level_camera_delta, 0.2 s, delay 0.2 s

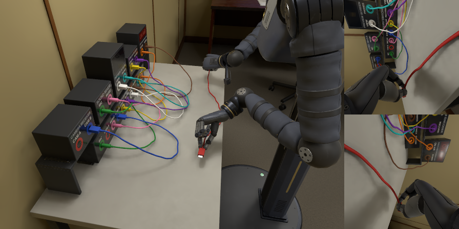R 195 619 1183, 10 65 75, -98 -5 17, 0, tips 14 38 124, 16 55 125, 7 44 65, -10 42 58, -22 41 53. L 107 624 624, -24 65 -72, 96 5 -27, 0, tips 14 -38 125, 16 -55 126, 7 -44 67, -10 -42 59, -21 -41 54. Base. Camera 673, 0 61 79, 100 0 0

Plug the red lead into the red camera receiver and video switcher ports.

R495494494500496500501t501506498i500494498m500500500r500500500l500500500 L498497501500502501501t501491497i502510497m500500499r500500500l500500500 B500500500
